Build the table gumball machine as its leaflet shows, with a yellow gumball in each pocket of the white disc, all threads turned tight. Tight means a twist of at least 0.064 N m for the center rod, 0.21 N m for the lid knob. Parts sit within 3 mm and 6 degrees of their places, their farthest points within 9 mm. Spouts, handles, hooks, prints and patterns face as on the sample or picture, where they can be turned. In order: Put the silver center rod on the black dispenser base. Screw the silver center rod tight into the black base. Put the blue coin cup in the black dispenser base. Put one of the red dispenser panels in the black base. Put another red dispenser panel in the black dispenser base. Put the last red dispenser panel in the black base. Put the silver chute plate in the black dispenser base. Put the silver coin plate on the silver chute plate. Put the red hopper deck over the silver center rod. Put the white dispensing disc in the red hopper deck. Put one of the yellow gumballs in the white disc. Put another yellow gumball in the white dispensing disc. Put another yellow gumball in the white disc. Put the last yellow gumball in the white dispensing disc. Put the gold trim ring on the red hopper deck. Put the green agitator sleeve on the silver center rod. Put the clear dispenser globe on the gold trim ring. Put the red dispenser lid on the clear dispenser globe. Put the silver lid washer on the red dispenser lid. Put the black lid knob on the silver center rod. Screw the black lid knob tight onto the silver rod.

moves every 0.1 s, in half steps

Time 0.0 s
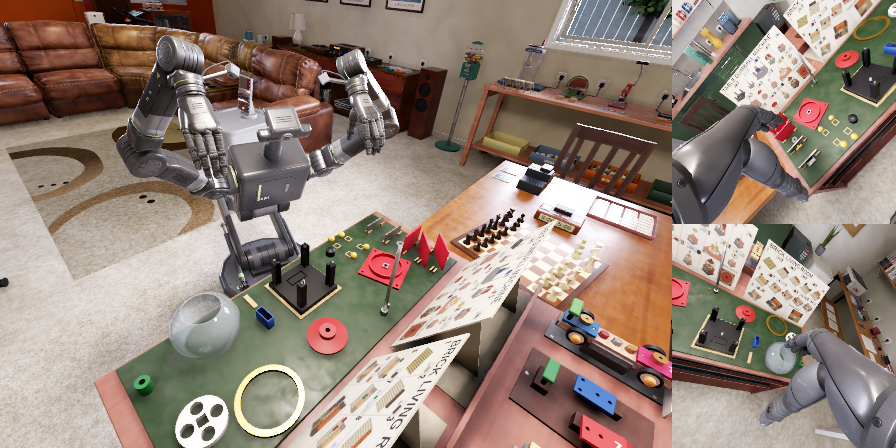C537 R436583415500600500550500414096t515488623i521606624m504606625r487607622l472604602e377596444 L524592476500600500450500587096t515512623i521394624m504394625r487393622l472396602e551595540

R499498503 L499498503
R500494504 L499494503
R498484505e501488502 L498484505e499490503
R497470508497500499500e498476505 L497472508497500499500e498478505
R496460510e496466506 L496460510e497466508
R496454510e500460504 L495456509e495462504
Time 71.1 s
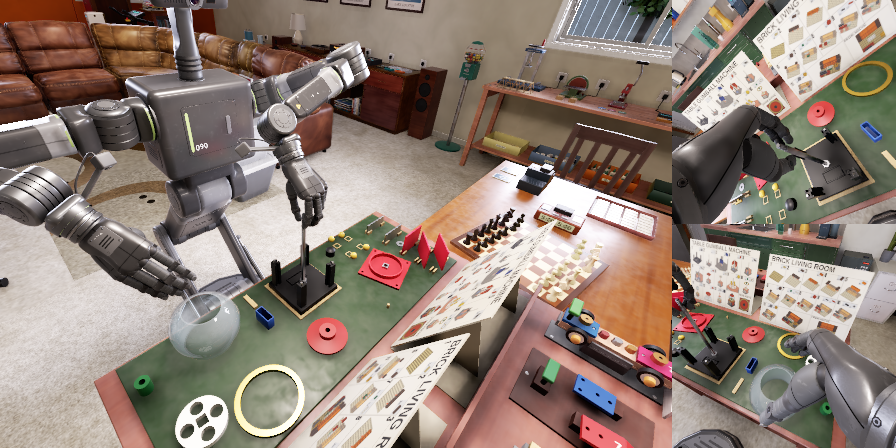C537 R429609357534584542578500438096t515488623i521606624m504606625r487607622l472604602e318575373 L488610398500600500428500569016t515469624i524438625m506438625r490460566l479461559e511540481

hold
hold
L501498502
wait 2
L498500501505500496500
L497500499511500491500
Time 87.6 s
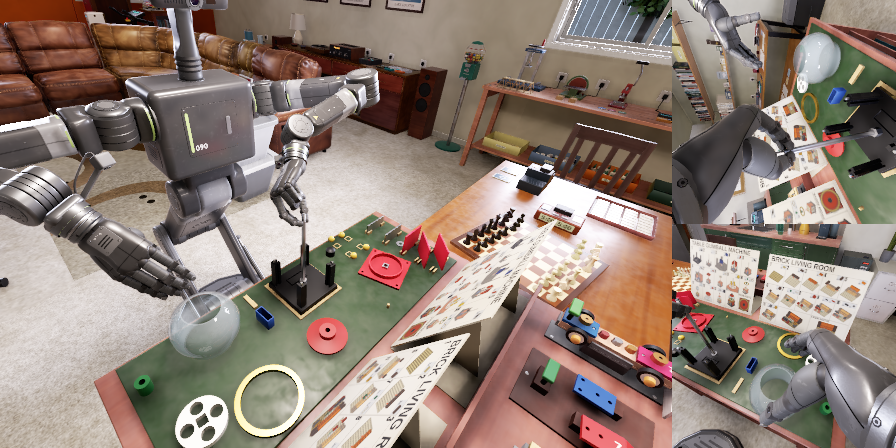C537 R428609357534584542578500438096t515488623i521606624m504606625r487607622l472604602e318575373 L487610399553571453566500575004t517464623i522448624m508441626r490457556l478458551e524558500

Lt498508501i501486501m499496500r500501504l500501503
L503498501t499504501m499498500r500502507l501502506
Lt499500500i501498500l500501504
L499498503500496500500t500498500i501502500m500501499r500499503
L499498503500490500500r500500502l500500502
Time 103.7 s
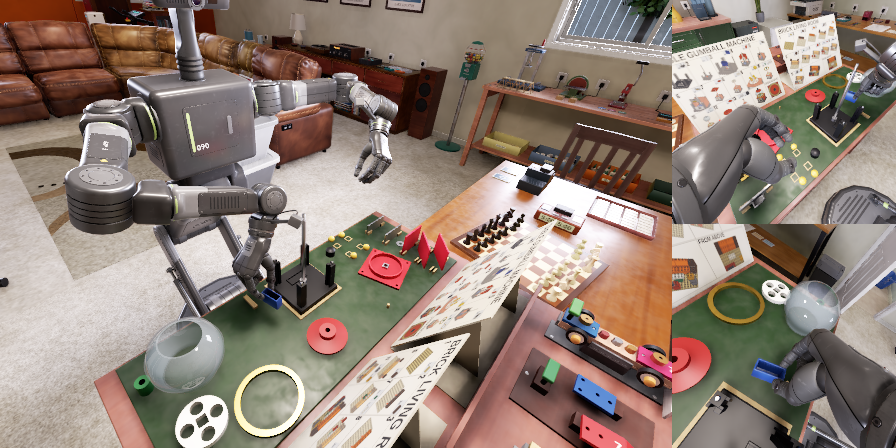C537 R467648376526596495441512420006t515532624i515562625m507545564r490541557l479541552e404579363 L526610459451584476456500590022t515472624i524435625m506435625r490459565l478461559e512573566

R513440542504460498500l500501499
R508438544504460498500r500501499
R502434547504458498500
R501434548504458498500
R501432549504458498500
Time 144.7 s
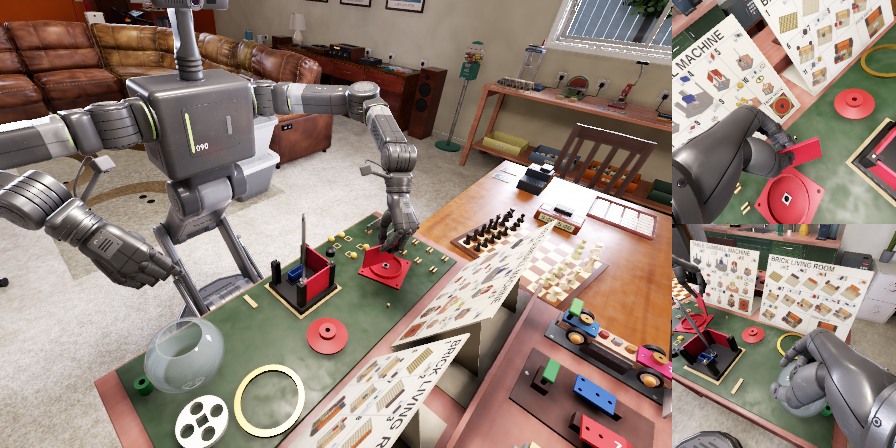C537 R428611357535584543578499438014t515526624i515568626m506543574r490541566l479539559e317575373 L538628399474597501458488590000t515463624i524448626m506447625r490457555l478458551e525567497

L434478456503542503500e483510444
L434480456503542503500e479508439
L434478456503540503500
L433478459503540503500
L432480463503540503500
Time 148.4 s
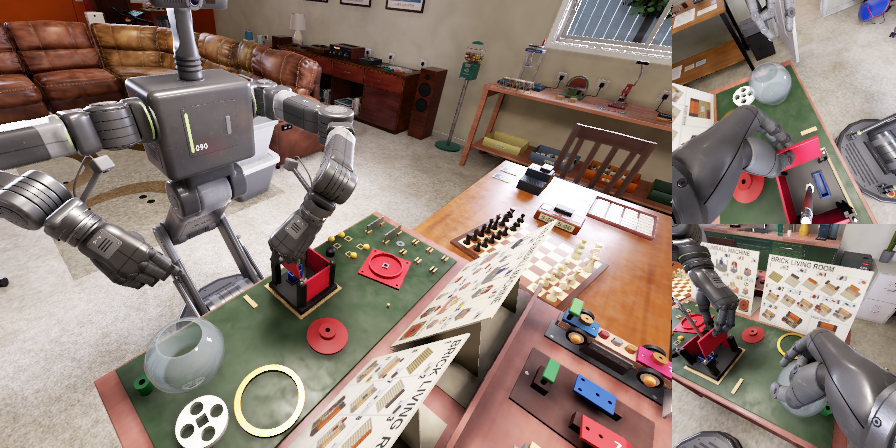C537 R428611357535584543578499438014t515526624i515568626m506543574r490541566l479539559e317574373 L478624384486592536565481574000t515462624i523448626m506447625r490457555l478458551e505574460

L499516503
L499508503
L497502503497502497500
L496500506493502494500
L498500505493502494500
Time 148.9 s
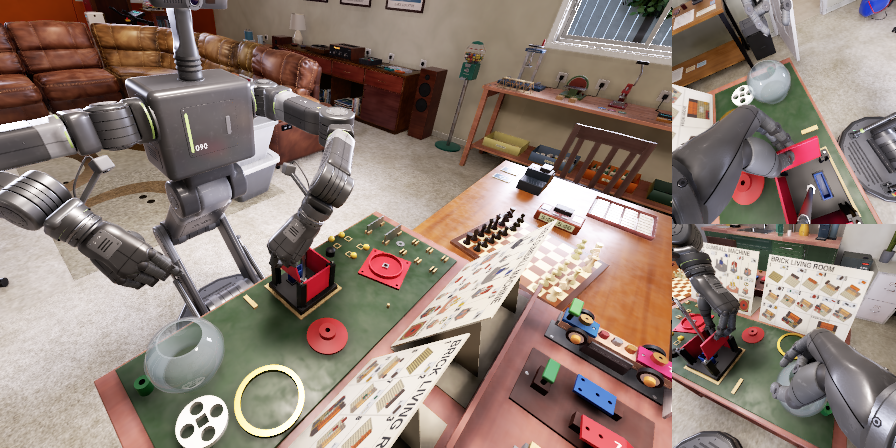C537 R428611357535584543578499438014t515526624i515568626m506543574r490541566l479539559e317574373 L477627384489593534565481574000t515462624i523448626m506447625r490457555l478458551e505576461

L497500503
L496502502
L498502501497500503500e501498502
L506502508489500509500
L513502516483500516500
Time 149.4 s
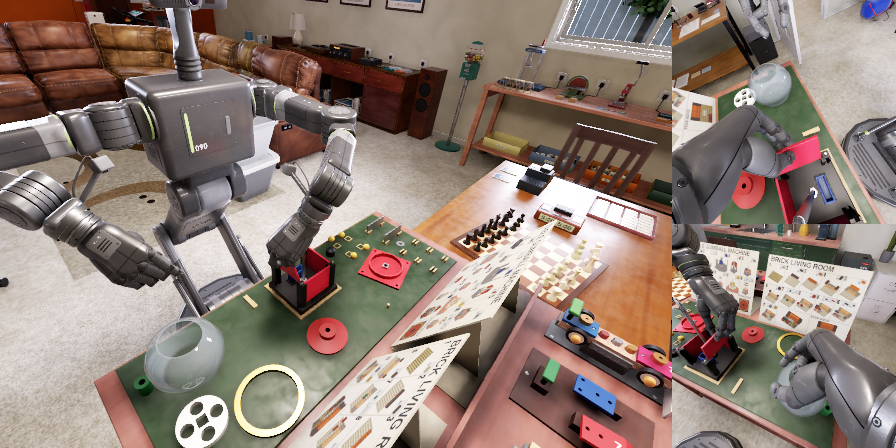C537 R428611356535583543578499438014t515526624i515568626m506543574r490541566l479539559e317574373 L477627384486595529566487574000t516462624i523447626m506447625r490457555l478458551e507575463

L515502515486500513500
Lt501484494m499507497
hold
hold
L503500501
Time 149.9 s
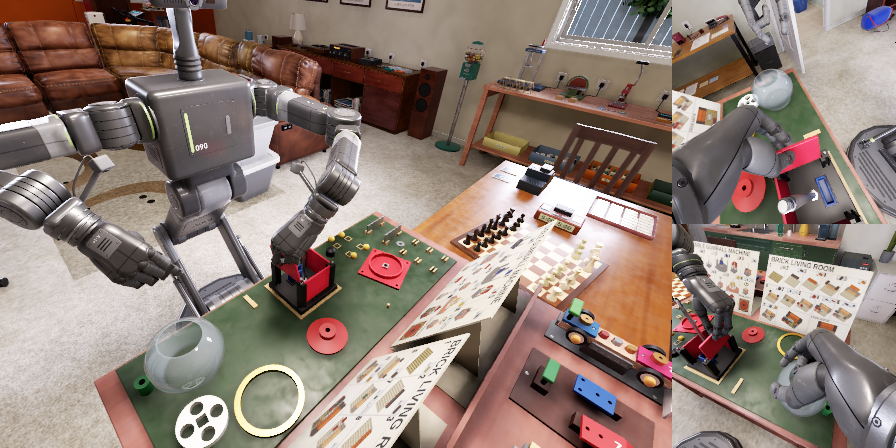C537 R428611357535584543578499438014t515526624i515568626m506543574r490541566l479539559e317574373 L478627385482595524566493575000t516462624i523447626m506447625r490457555l478458551e510578467

L503494503503500501500
L504488500505500502500
L503484497510500502500
L500482494516500502500
L497486493519502503500
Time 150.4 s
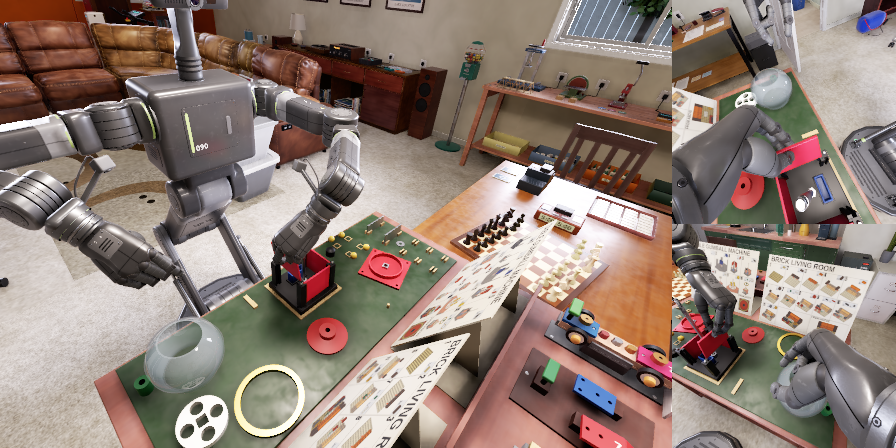C537 R429611357535584543578499438014t515526624i515568626m506543574r490541566l479539559e317574373 L479625385481593530566489574000t515462624i523447626m506447625r490457555l478458551e508577463

L498492494516502502500
L500498496513502501500
hold
hold
Lt500485494i499510496
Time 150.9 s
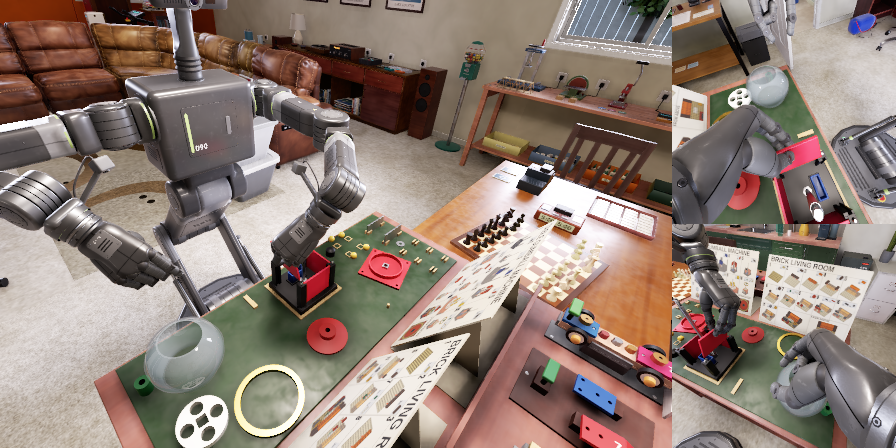C537 R428611356535584543578499438014t515526624i515568626m506543574r490541566l479539559e317574373 L478624384480590539567483572000t515462624i523447626m506447625r490457555l478458551e502576457

hold
hold
L497492503495498498500
L494490507491498495500
L494500507491498495500
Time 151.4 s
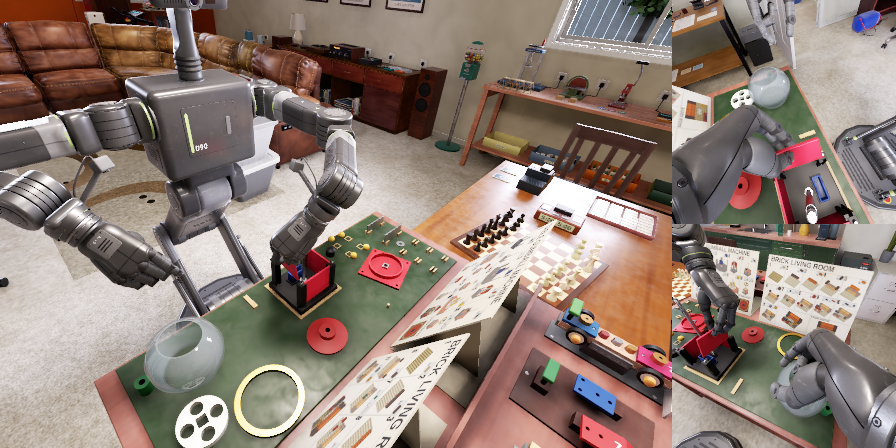C537 R428611356535584543578499438014t515526624i515568626m506543574r490541566l479539559e317574373 L478624384482591536566484573000t515462624i524448626m506447625r490457555l478458551e504576459

L498514505
L499516503
L501508502499500498500
L497502503496502495500
L496500506493502494500
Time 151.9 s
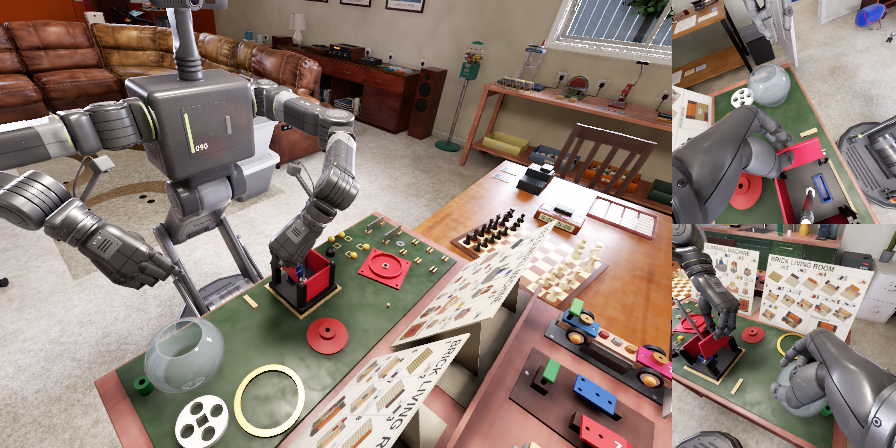C537 R428611356535584543578499438014t515526624i515568626m506543574r490541566l479539559e317574373 L477627384484593534566485573000t515462624i524448626m506447625r490457555l478458551e505577461

L496500506494502496500
L497500503
L496502500
L498502501494500502500
L506502508489500509500e519508518
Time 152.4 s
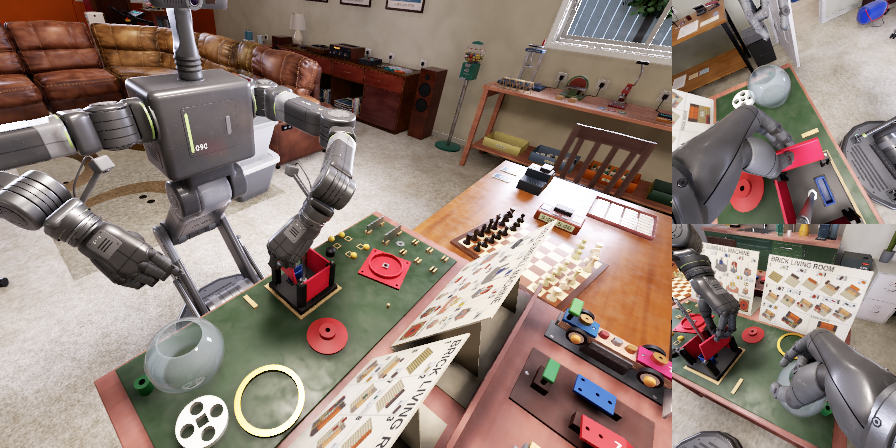C537 R428611356535584543578499438014t515526624i515568626m506543574r490541566l479539559e317574373 L477628384485594530567487573000t514462624i524448625m506447625r490457555l478458551e506577462

L513500516483500516500t502484494i498508497
L513500516
L507500510494500507500
hold
hold
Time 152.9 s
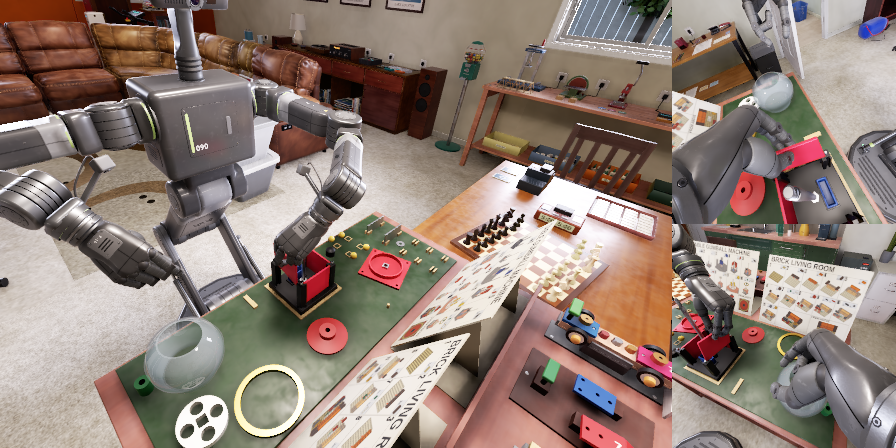C537 R429610357535584543578499438014t515526624i515568626m506543574r490541566l479539559e317574373 L479628385478595524567497574000t515462624i524448626m506447625r490457555l478458551e510580467

hold
L498498505
L498494505
L497488503501500497500
L496484502502498495500
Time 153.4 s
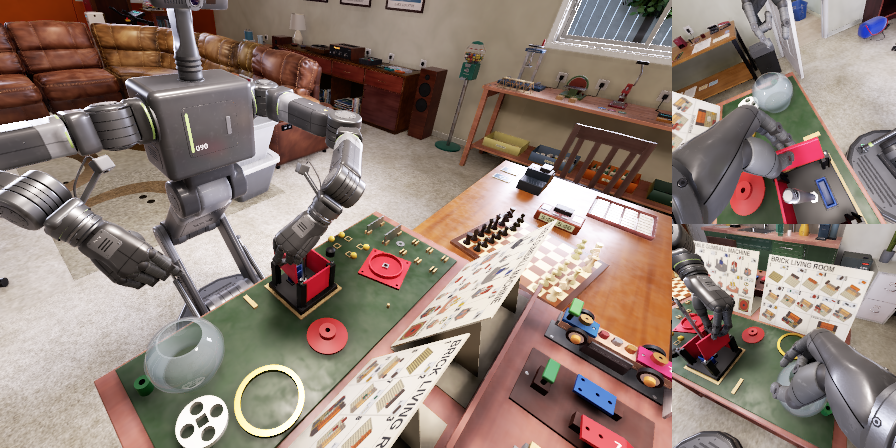C537 R428611357535584543578499438014t515526624i515568626m506543574r490541566l479539559e317575373 L478627385479595524567496574000t515462624i524448626m506447625r490457555l478458551e510579467

L496480500502496490500
L496482500503494488500
L497486497505494487500
L497492497507494486500
L495494498506494489500
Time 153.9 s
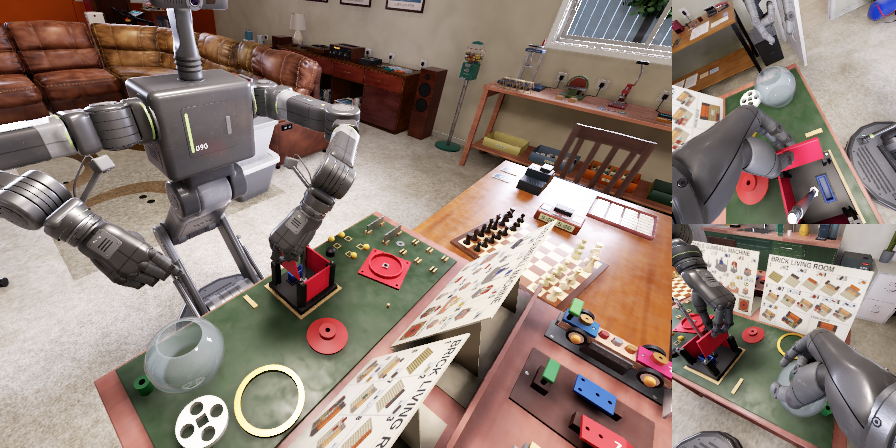C537 R428611357535584543578499438014t515526624i515568626m506543574r490541566l479539559e317575373 L478624384487595528562486577000t515462624i524448626m506447625r490457555l478458551e509574465

L496498500505496491500
hold
hold
Lt503485494i497509496m500509495
hold
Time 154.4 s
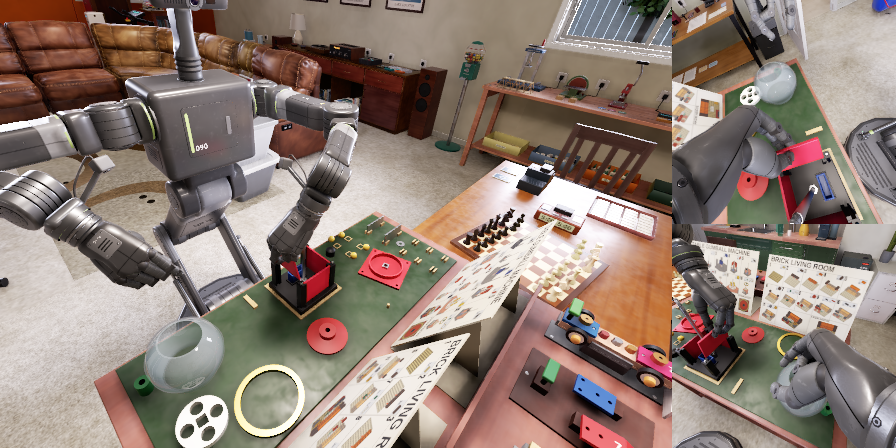C537 R428611357535584543578499438014t515526624i515568626m506543574r490541566l479539559e317574373 L477624384489595529561483577000t515462624i524448626m506447625r490457555l478458551e508573464

hold
L503494503502498504500
L508494503504496509500
L507504501
L503516503502498504500
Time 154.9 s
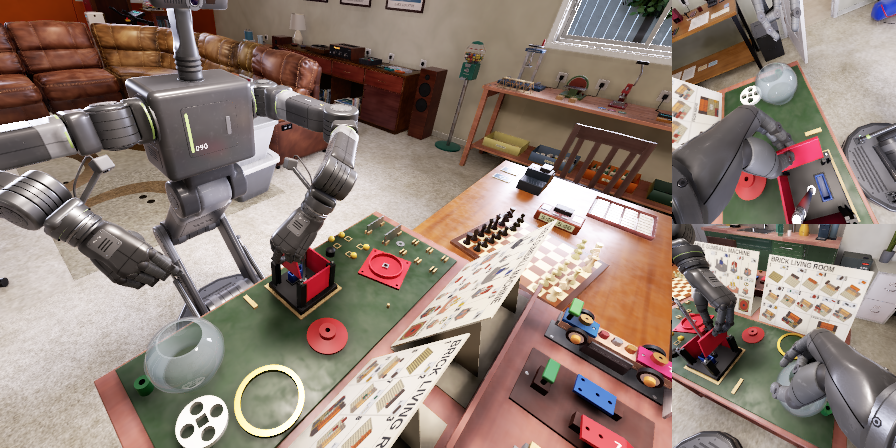C537 R428611357535584543578499438014t515526624i515568626m506543574r490541566l479539559e317574373 L478625384485594531560484578000t515463623i524448625m507447625r490457555l478458551e508574464

L499516503
L499508503499500498500
L497502503496500495500
L496500506493502494500
L496500506
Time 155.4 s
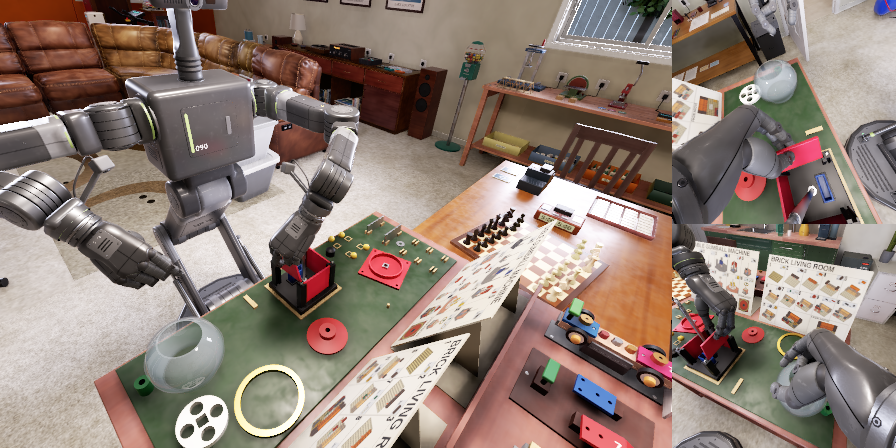C537 R428611357535584543578499438014t515526624i515568626m506543574r490541566l479539559e317574373 L478627384487595529560485578000t516463623i524448626m507447625r490457555l478458551e509575465

L497500503497500497500
L496502500497500499500e498494501
L498502501494500502500
L506502508489500511500
L511502515485500515500
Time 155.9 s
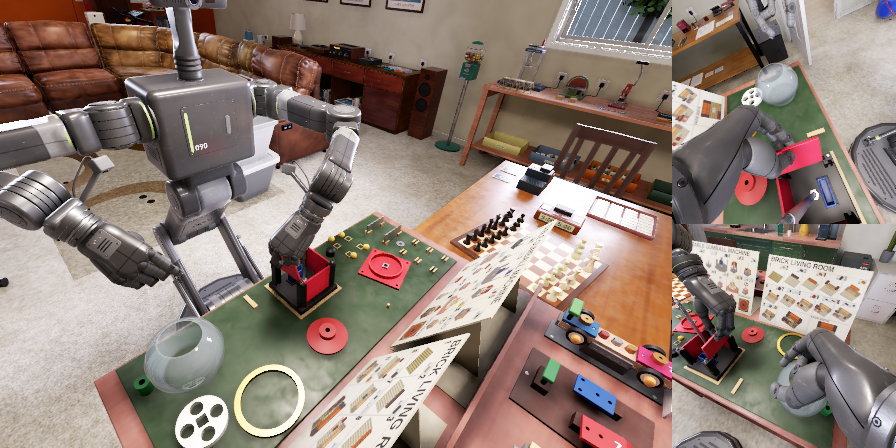C537 R428611356535584543578499438014t515526624i515568626m506543574r490541566l479539559e317574373 L477628384484596523561491579000t516462623i524448626m507447625r490457555l478458551e510575467

L513500514488500512500
hold
L503500503499500503500
hold
L501502502
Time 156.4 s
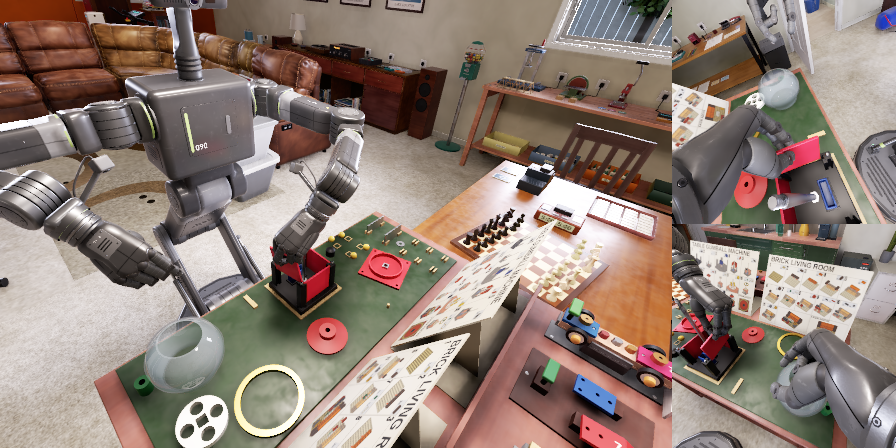C537 R428611357535584543578499438014t515526624i515568626m506543574r490541566l479539559e317574373 L478628385480596519561497579000t516462623i524448626m507448624r490457555l478458551e513578470

L502500504
L502496504
L503490501
L500484500504502500500
L499480498510504502500
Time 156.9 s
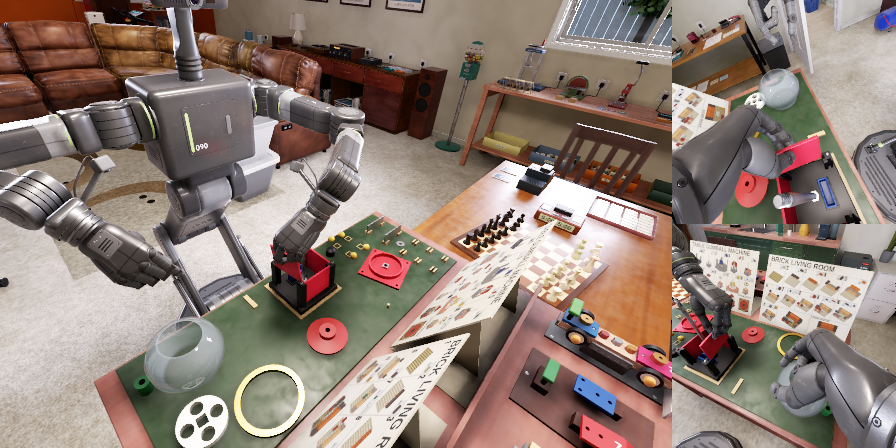C537 R429611357535584543578499438014t515526624i515568626m506543574r490541566l479539559e317574373 L479626385480596521562495579000t516462623i524448626m507448624r490457555l478458551e513578470

L498480496515504505500
L498486496518506506500
L498492494519506505500
L500498496518506506500
L499498498514504503500
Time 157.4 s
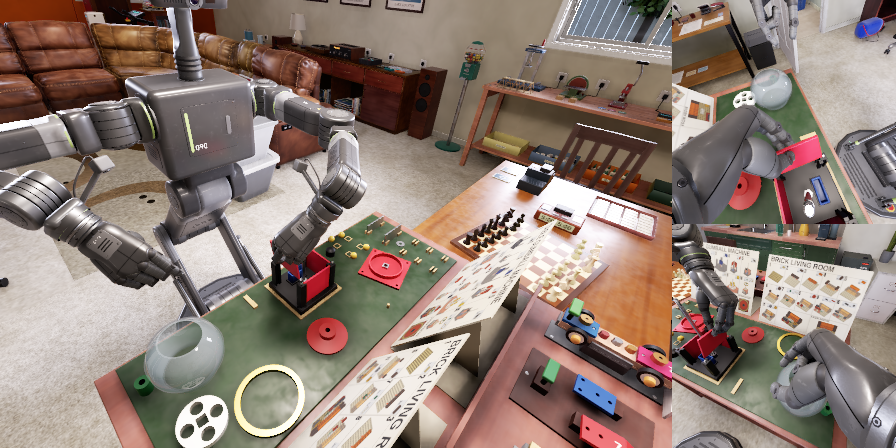C537 R428611356535584543578499437014t515526624i515568626m506543574r490541566l479539559e317574373 L478624384477591536566487574000t516462623i524448626m507448625r490457555l478458551e505577461

L501498502510504502500
L499496503
L499498503500500500500
L499498503
hold
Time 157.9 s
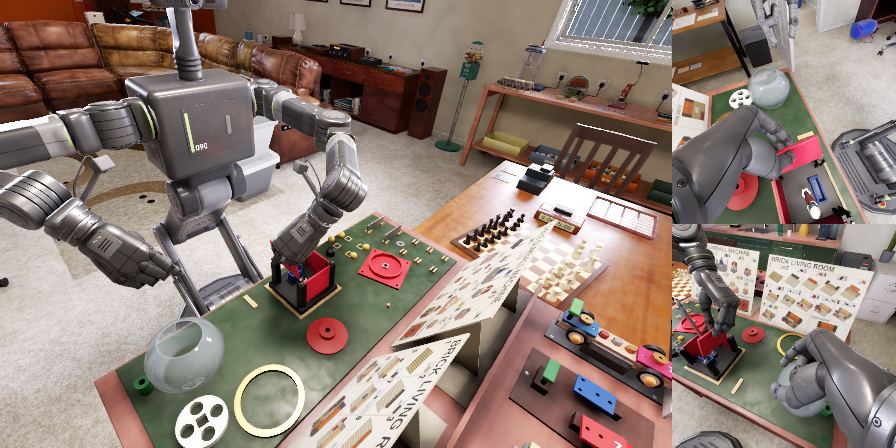C537 R428611357535584543578499438014t515526624i515568626m506543574r490541566l479539559e317574373 L478624384477589538566485573000t516462623i524448626m507448625r490457555l478458551e503577458

hold
L497494503493502494500
L494494502489504489500
L497504503
L497516503
L499516503497500499500
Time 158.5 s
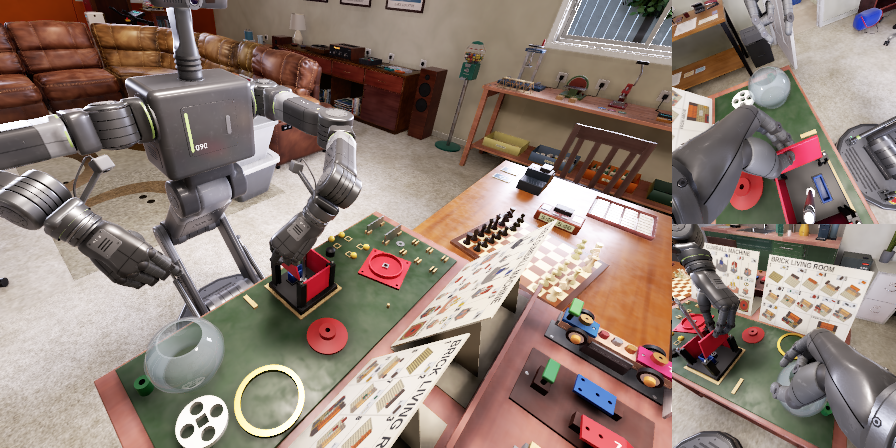C537 R428610357535584543578499438014t515526624i515568626m506543574r490541566l479539559e317574373 L478625384482592535567485573000t516462623i524448626m507448625r490457555l478458551e504577460

L499508503
L500500504496502495500e504490505
L498500505495502493500t501485495m499507496
L495500504495502493500
hold
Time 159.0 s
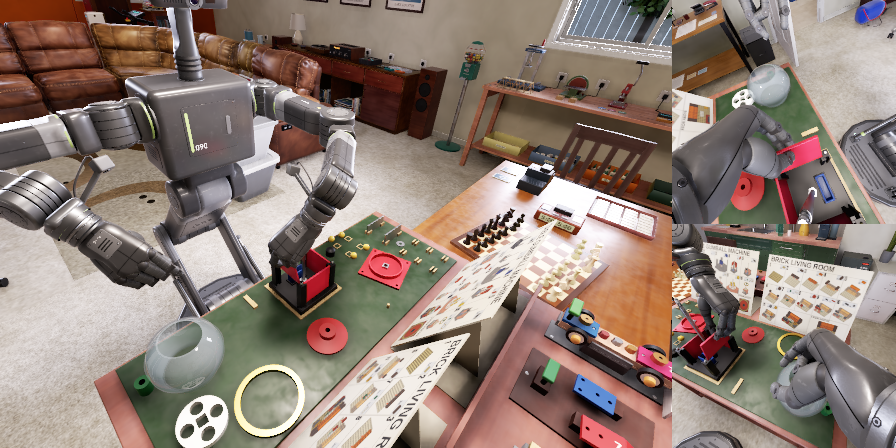C537 R428611357535584543578499438014t515526624i515568626m506543574r490541566l479539559e317574373 L477627384486594532567485573000t516463624i524448626m507448625r490457555l478458551e506576461

L496500502496500502500
L498500501495500504500
L506502508489500511500
L513502516485500515500
L515500515486500513500
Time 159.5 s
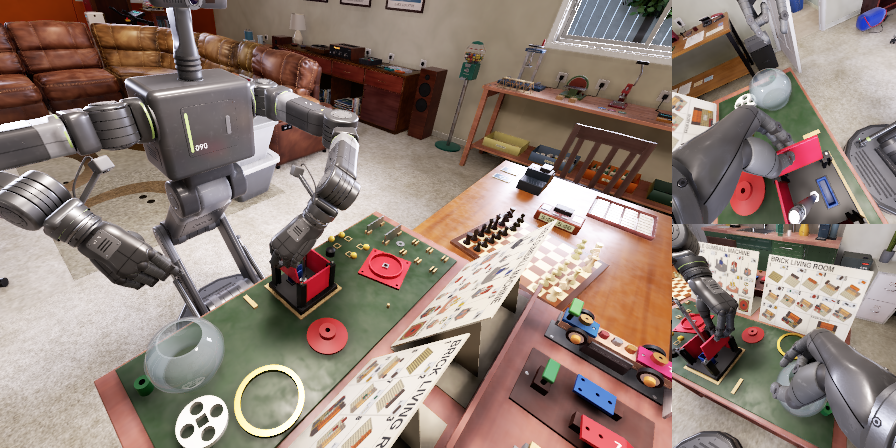C537 R428611356535584543578499438014t515526624i515568626m506543574r490541566l479539559e317574373 L478628384481595526568494573000t516463624i524448626m507448625r490457555l478458551e509579465

hold
hold
hold
hold
hold
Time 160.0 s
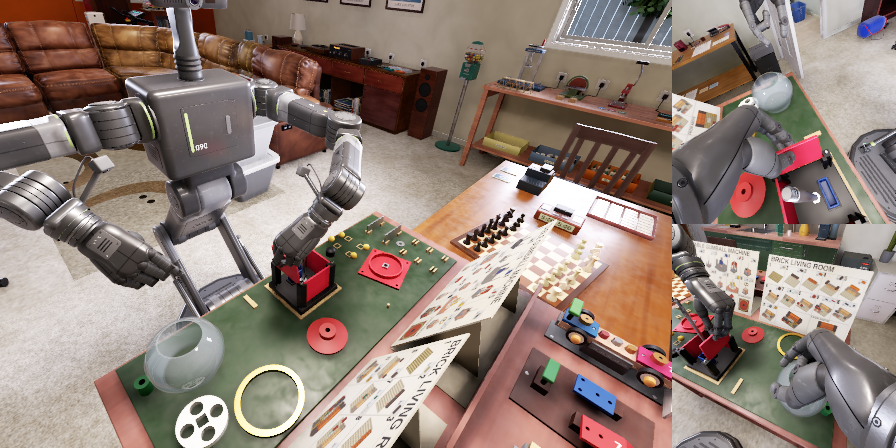C537 R428611356535583543578499437014t515526624i515568626m506543574r490541566l479539559e317574373 L478628385479595523568498573000t516463624i524448626m507448625r490457555l478458551e510580467

L502500506497500503500
L504504509494500507500
L505514513489500511500
L507524512486500513500
L507538510489500509500
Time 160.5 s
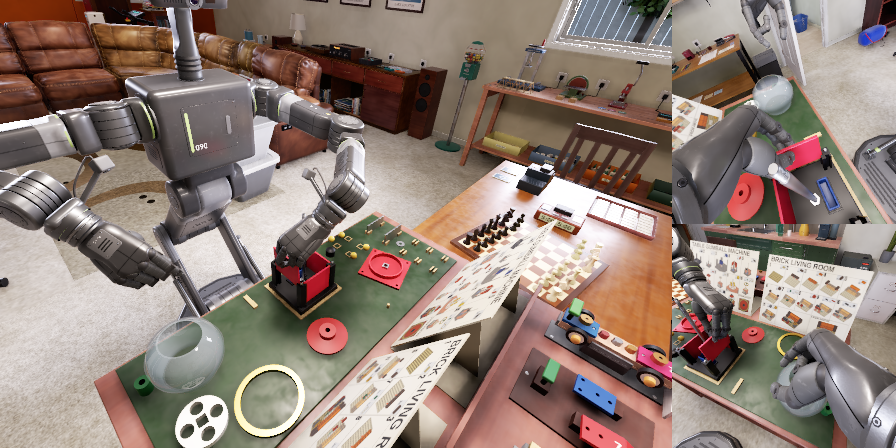C537 R428611357535584543578499438014t515526624i515568626m506543574r490541566l479539559e317574373 L479630386474595518568505573000t516463624i524448626m507448624r490457555l478458551e513585471

L503548507492500508500e503534512
L502552506
L502550504
L499540503
L499528503
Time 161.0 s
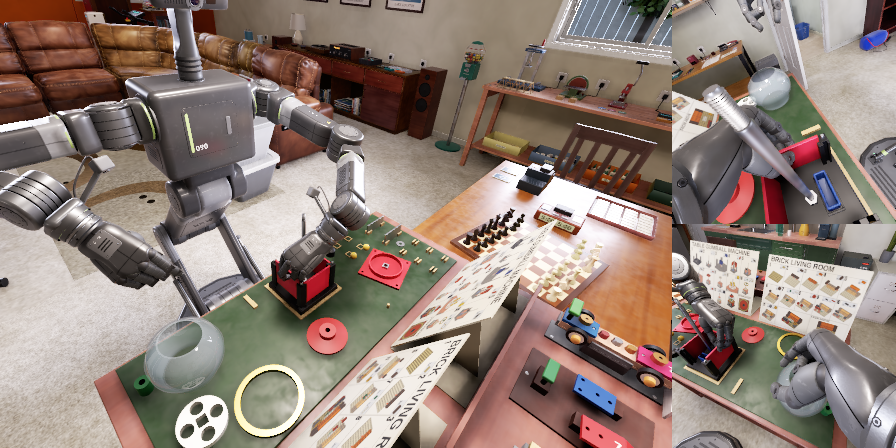C537 R428611356535584543578499438014t515526624i515568626m506543574r490541566l479539559e317575373 L480643387470594514568511573000t516463624i524448626m507448624r490457555l478458551e512592472

L501516502
L501506502
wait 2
Lt501488496i499507497m499505498
Lt500496499i500502499m500502499
L501496502t500501500i500499500m500499500
Lt500501500i499499500m500499500
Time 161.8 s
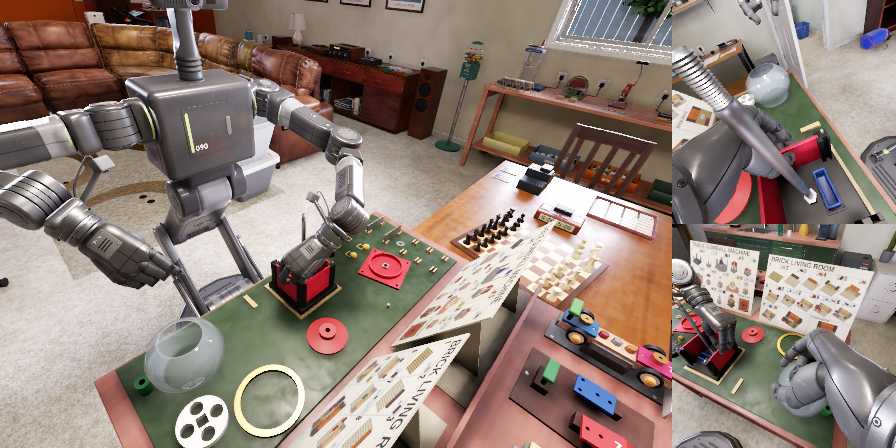C537 R428611357535584543578499438014t515526624i515568626m506543574r490541566l479539559e317575373 L480646387470594514568511573002t516464624i524447626m507447625r490457555l478458551e512594472

L501494502t500502500i499498500m500498500
L503490501t500502500i500498500m500498500
L504484500t500505500i500493500m500493500r500501501l500501501
L507478495499498498500t500511500i500487500m500488500r500501502
L511466485499492498500i500488500m500488500r500502506l500501504
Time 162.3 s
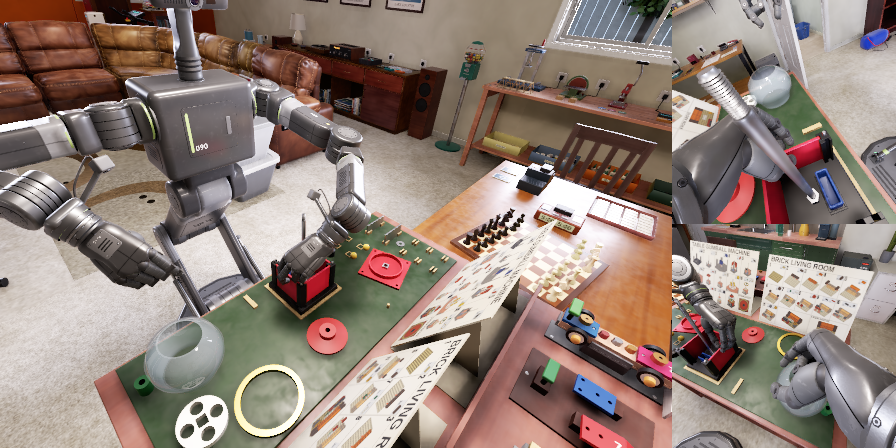C537 R428611357535584543578499438014t515526624i515568626m506543574r490541566l479539559e317575373 L481643386470594514567511573016t516470624i524439626m507439625r490458556l478459551e512593472

L514458477500486496500t500505500r500501504l501501504
L521454478500478496500r500502506l501501506e507460497
L527458486501472493500r500501505e515460511
L538466508501466491500l500501504e531462537
L546476531502462488500r500500502l500500502
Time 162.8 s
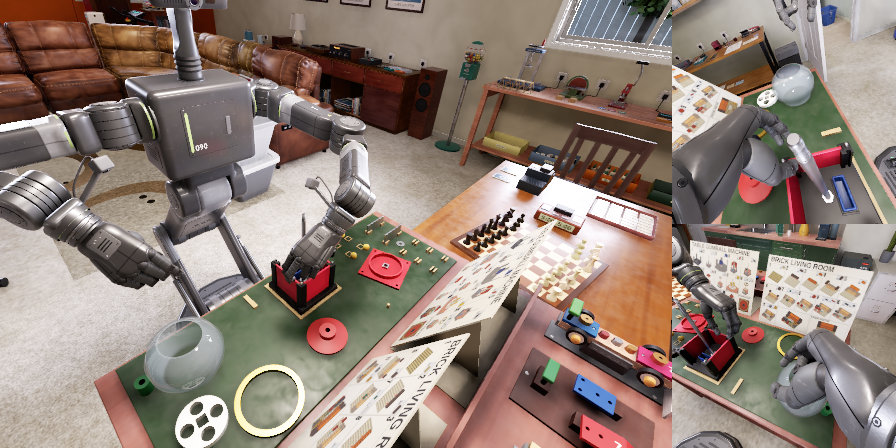C537 R428611356535584543578499438014t515526624i515568626m506543574r490541566l479539559e317574373 L486634382473596509553507585029t516475624i524431626m507431625r490460565l479461559e515584474

L555486559502460488500
L559498584502458488500
L562504600501458491500e548460619
L561504604501458491500
L561504604502460490500
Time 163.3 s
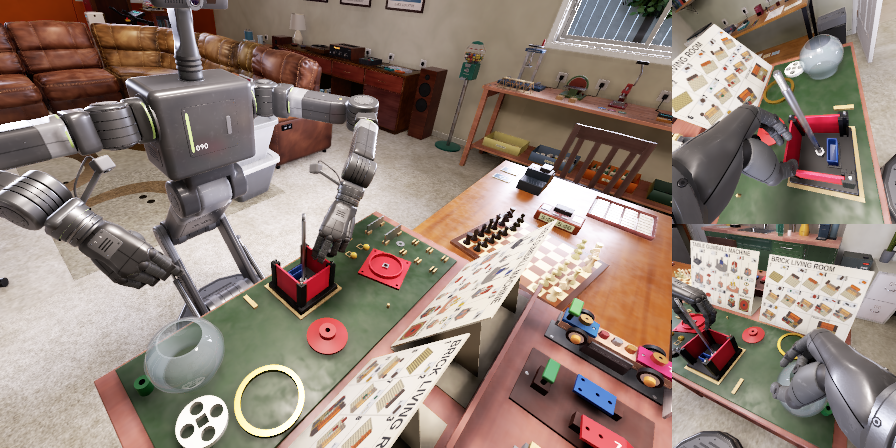C537 R429611357535584543578499438014t515526624i515568626m506543574r490541566l479539559e317574373 L500633398479598502524503597029t516475624i524431626m507431625r490460566l478461560e526575500

L563506604502460488500
L563506604502458490500e507470610
L563506604502458490500
L563506604502458490500
L563508604502460490500
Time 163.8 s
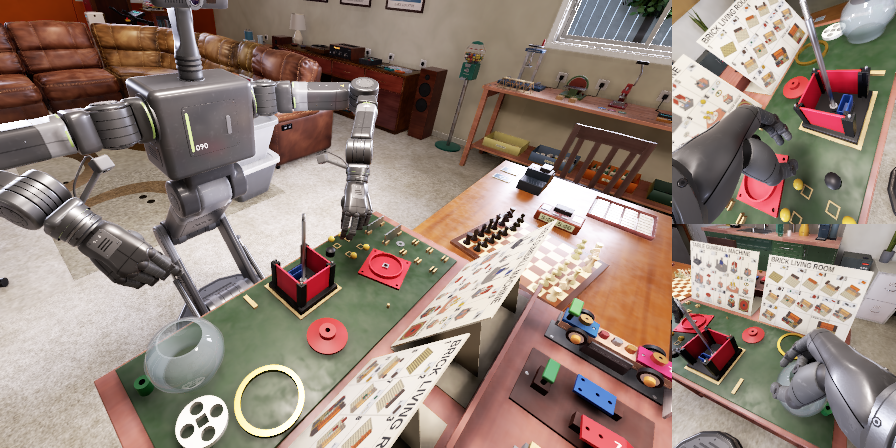C537 R428610357535584543578499438014t515526624i515568626m506543574r490541566l479539559e317574373 L517635426489599497486501599029t516475624i524431626m507431625r490460566l478461560e527569527

L563508604504460490500
L562508602503458488500
L562508600503458488500e473504592
L562512600502458490500
L559520594502460490500
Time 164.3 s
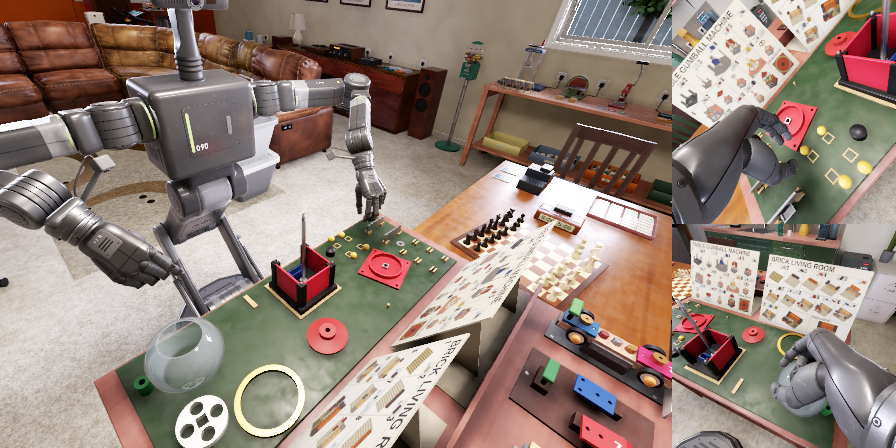C537 R428611357535584543578499438014t515526624i515568626m506543574r490541566l479539559e317575373 L531637448498600497455502590029t516475624i524431626m507431625r490460566l478461560e521571550

L554530586502462490500
L545542570502466490500
L537548556503470492500
L524550537502478495500
L515544524502484495500
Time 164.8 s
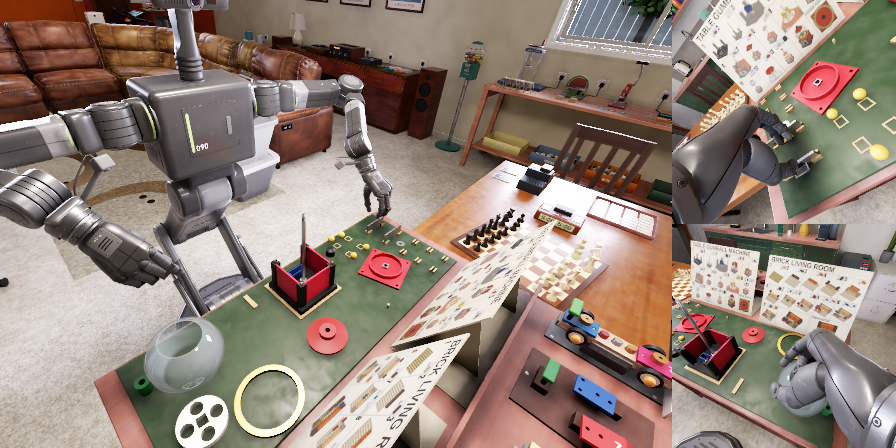C537 R428610357535584542578499438014t515526624i515568626m506543574r490541566l479539559e317575373 L542646466506600499432505573029t516475624i524431626m507431625r490460566l478461560e516576560

L507532512
L502520506
L500510500
L500504500500500500500
hold
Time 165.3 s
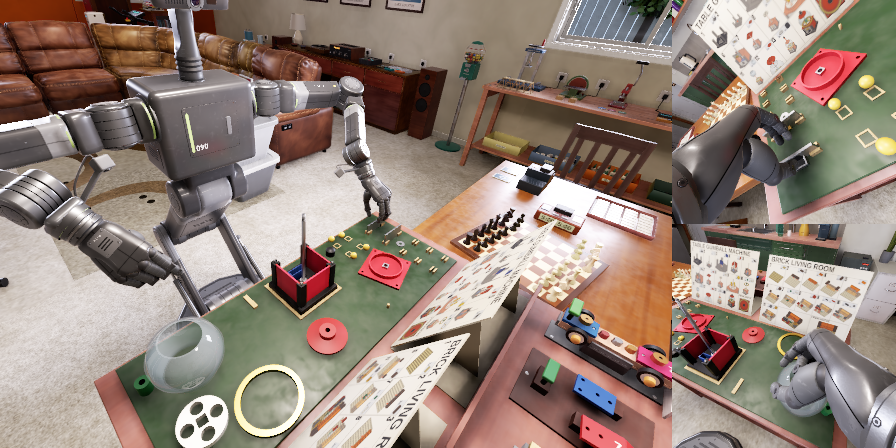C537 R428610357535584542578499438014t515526624i515568626m506543574r490541566l479539559e317575373 L543653469508600500428506569029t516475624i524431626m507431625r490460566l478461560e517577559

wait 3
L501498497
hold
hold
L499500498
hold
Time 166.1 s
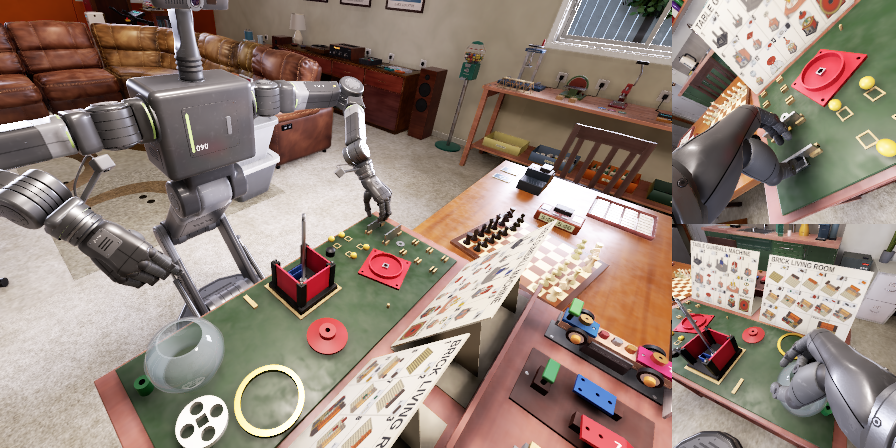C537 R428610357535584542578499438014t515526624i515568626m506543574r490541566l479539559e317575373 L543653468508600500428506569029t516475624i524431626m507431625r490460566l478461560e517577559

hold
L500504500t499496500i500506499m499504500
L500510500501500502500
L498520501t500496500i500506500m500504500
L498526501503500501500t500496500i500504500m500504500
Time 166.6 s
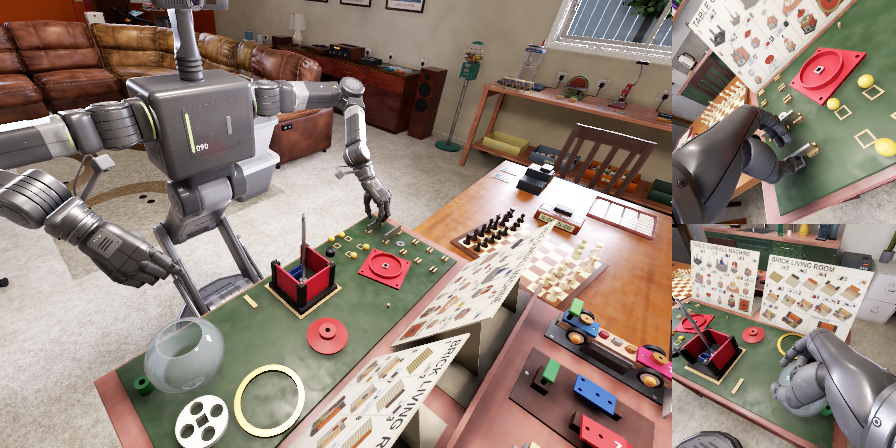C537 R428610357535584542578499438014t515526624i515568626m506543574r490541566l479539559e317575373 L543655468507600500428505569020t515471624i524437625m506435625r490460566l478461560e517578558

L498526501i500504500m500504500
L500518500501500502500t500497500i500505500m500504500
Lt500496500i500504500m500505500e503496492
L500502500t500496500i500505500m500504500
Lt500496500i500505500m500505500
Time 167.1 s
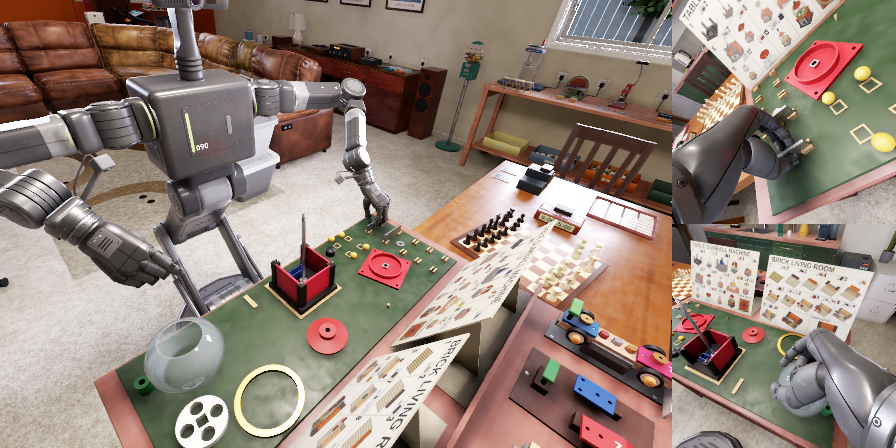C537 R428610357535584542578499438014t515526624i515568626m506543574r490541566l479539559e317574373 L543659468506600501428503569008t515466624i524444625m506442625r490460566l478461560e518578556

Lt500496500i500505500m500505500
Lt500496500m500505500
Lt500501500i499500500m500505500
Lt500494498i498504498m500502498
Lt501487496i498507497m500504497r500500497l500500497
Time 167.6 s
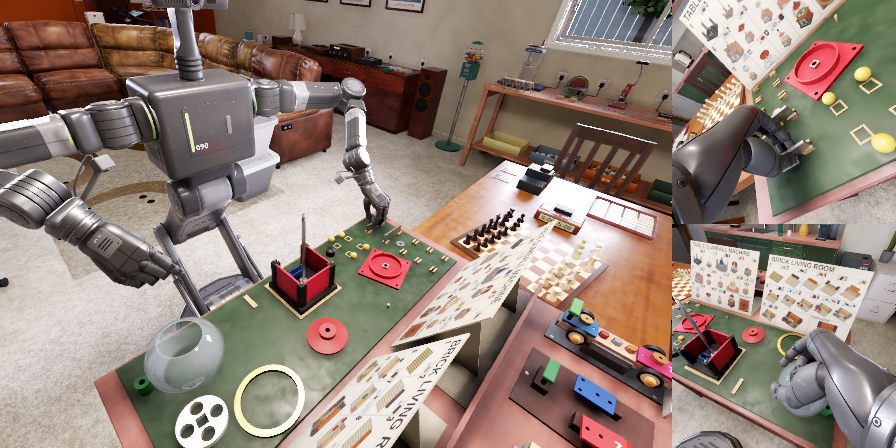C537 R428610357535584542578499438014t515526624i515568626m506543574r490541566l479539559e317574373 L543659468506600501428504569002t515463624i523447625m506447625r490460566l478461559e518578556

Lt502482494i498509497m499506496l501500497
Lt502484494i498509497r500500497
Lt502484494i498510496m499508496r500500497l501499498
L500496500l501500498
L500490500r500500497l500500498
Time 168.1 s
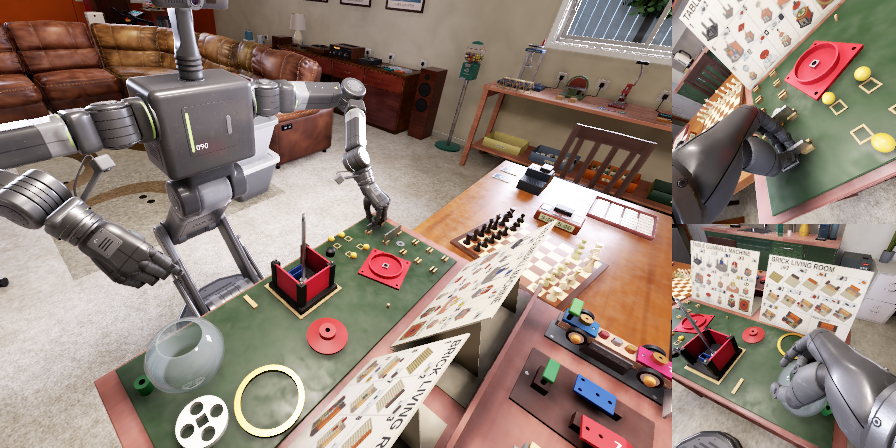C537 R428610357535584542578499438014t515526624i515568626m506543574r490541566l479539559e317574373 L543659468506600501428504569000t515462624i524447626m506447625r490460561l479460555e518578556

L500482500t501484494r500500497l500500498
L497474499
L489466494499500498500r500499498l500499498
L481460486
L466458475497502497500
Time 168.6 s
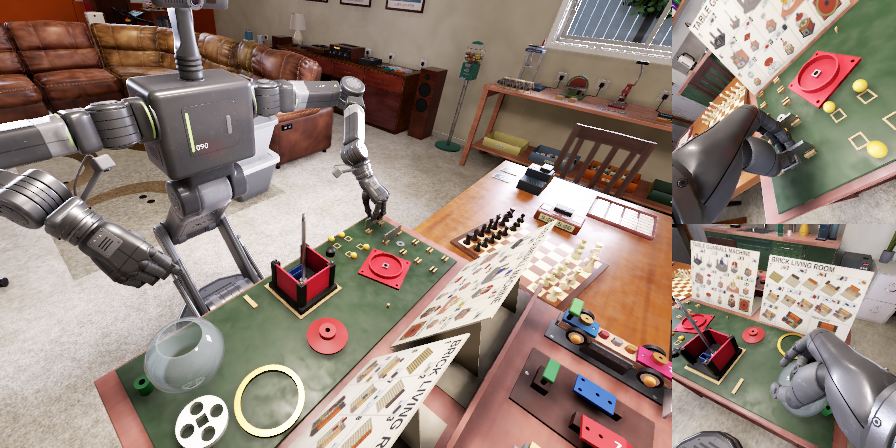C537 R428610357535584542578499438014t515526624i515568626m506543574r490541566l479539559e317574373 L541651467507600501428505569000t515462624i524447625m506447625r491459558l479459552e518577558

L452458464495502498500r499499499l500499499
L436460451494500496500
L426460442494500496500e525494446
L416462435493500494500r500499499l500500499e531492430
L415462432491500495500e531496413
